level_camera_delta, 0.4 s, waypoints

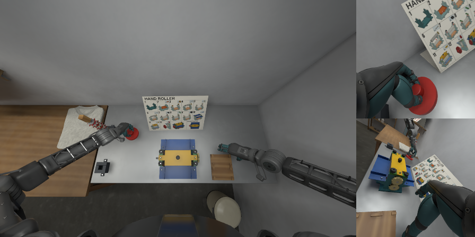R 293 718 60, -1 100 0, -84 -1 54, 96, tips 15 -11 123, 23 105 125, 6 105 125, -10 40 66. L -337 829 214, 12 98 -13, -11 -11 -99, 24, tips 15 -26 124, 24 -65 126, 6 -64 125, -10 -40 58. Base. Head 0 69. Camera 1722, 0 93 36, 100 0 0

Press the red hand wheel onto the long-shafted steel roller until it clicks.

R500500500t501500500i500500500m500499500r500500499 L517485446460461470485t502480494i498511497m500509497r500499499 B500500500
